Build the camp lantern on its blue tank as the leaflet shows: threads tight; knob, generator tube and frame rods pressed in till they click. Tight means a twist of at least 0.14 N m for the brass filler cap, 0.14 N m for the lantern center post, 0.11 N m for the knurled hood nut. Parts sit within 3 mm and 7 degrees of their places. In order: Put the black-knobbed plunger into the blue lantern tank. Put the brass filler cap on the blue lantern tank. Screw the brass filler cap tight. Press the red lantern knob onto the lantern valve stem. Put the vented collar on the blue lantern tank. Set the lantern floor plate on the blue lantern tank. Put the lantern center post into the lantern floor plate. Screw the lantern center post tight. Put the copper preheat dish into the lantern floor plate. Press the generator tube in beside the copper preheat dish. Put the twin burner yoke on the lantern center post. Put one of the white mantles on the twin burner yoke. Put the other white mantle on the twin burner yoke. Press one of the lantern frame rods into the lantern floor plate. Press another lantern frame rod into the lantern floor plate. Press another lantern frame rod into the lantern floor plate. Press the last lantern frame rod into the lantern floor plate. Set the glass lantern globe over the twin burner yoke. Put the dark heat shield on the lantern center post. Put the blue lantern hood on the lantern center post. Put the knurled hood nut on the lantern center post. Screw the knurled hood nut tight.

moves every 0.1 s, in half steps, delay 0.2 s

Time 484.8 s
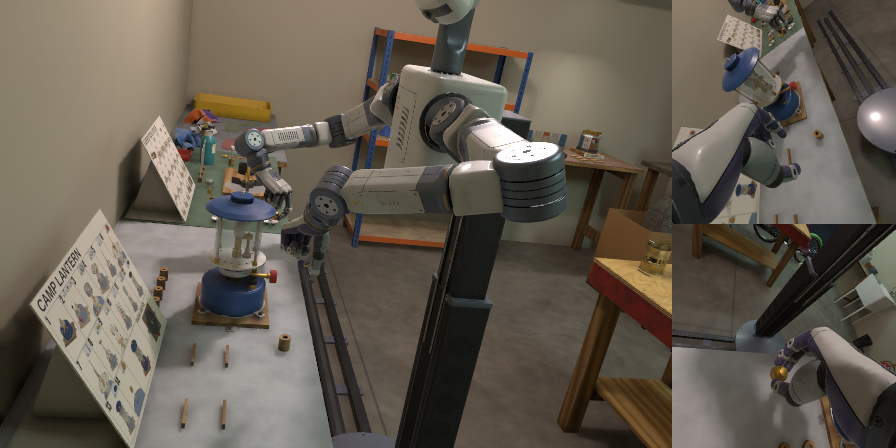C520 R476643655499600500594501465017t515530624i524562625m506562625r490542556l478542551e511587710 L502621513500600500540500408027t515482625i515424625m506457574r490460566l479461560e576548451

R499432390498492499500e424486445
R488434391499492497500e416476436
R479434392499492497500e411462426
R471432391500490500500e412456416
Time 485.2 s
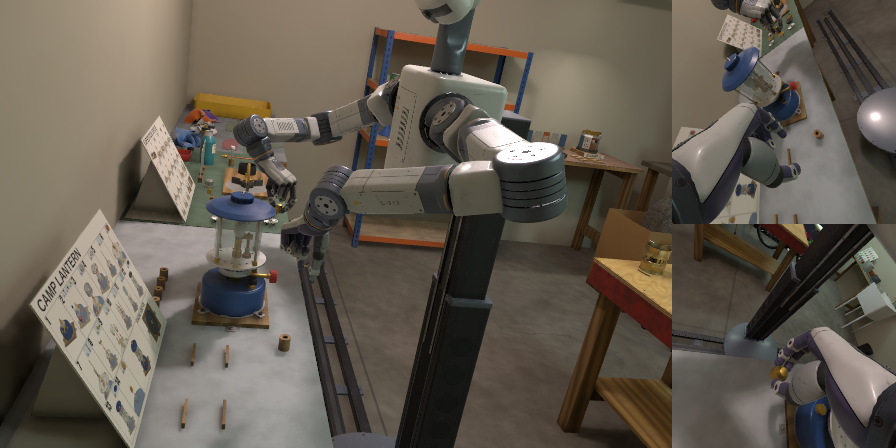C520 R478629632499600500596501472017t515530624i524562625m506562625r490543556l478542551e496584699 L502621513500600500540500408027t515482625i515424625m506457574r490460566l479461560e576548451

R465434396500490500500e420454410
R462434392498490499500e427452404
R462434394498492499500e434442400
R463434395500492500500e444440395
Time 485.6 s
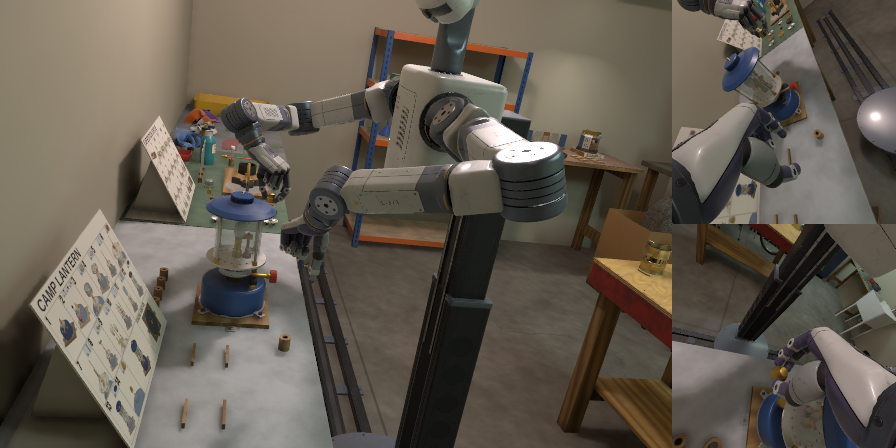C520 R471615610500600501598500479017t515530624i524562625m506562625r490543556l478542551e479574680 L502621513500600500540500408027t515482625i515424625m506457574r490460566l479461560e576548451

R463434397499492502500e454436392
R464440399497492501500t499515496e467444392
R468448407497492501500e477442399
R479484436500494500500e488458429
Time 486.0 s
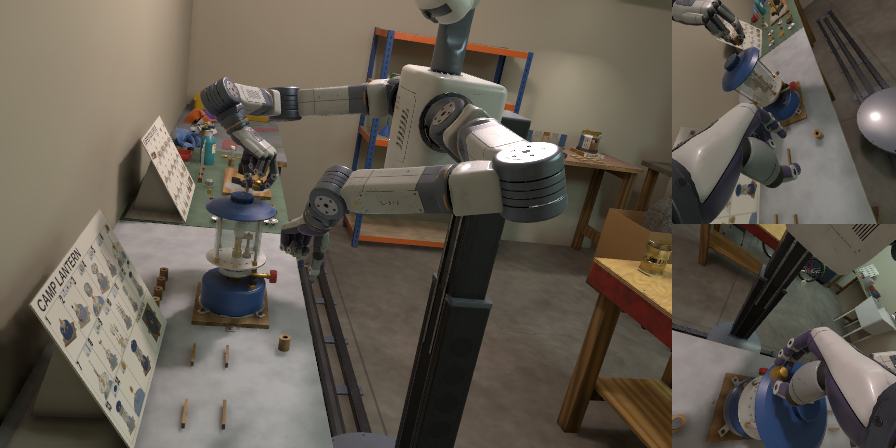C520 R464602588500600500599500485017t515530624i524562625m506562625r490543556l478542551e469562658 L502621513500600500540500408027t515482625i515424625m506457574r490460566l479461560e576548451

R487514468e496484463
R494520492t502517495
hold
R499502502
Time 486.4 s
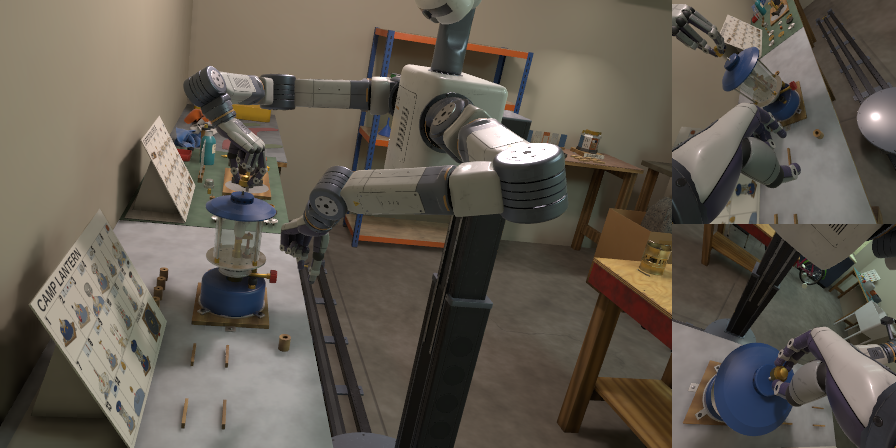C520 R460599576500600501599500488017t514530624i524562625m506562625r490543556l478542551e467557648 L502622513500600500540500408027t515482625i515424625m506457574r490460566l479461560e576548451

hold
hold
hold
R502502501
